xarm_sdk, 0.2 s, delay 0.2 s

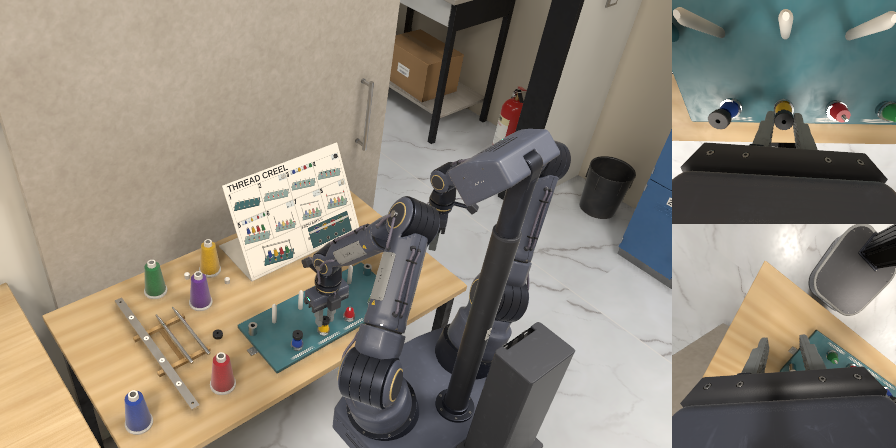R 386 -333 181, 0 0 -100, -65 76 0, 44. L 403 41 69, 0 1 -100, -7 -100 -1, 27. Base. Camera -525 847 1436, 58 -51 -64, -62 -78 7
right.set_servo_cartesian([386.3, -332.8, 180.5, 179.9, -0.1, -139.7])
right.set_gripper_position(338)
left.set_servo_cartesian([403.0, 41.4, 68.6, -179.7, 0.1, -4.2])
left.set_gripper_position(206)
base.move(0.0, 0.0, 0.0)

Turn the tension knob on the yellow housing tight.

right.set_servo_cartesian([386.2, -332.4, 180.7, 180.0, -0.1, -139.7])
left.set_servo_cartesian([402.7, 42.3, 68.1, -179.6, 0.1, -48.3])
left.set_gripper_position(91)
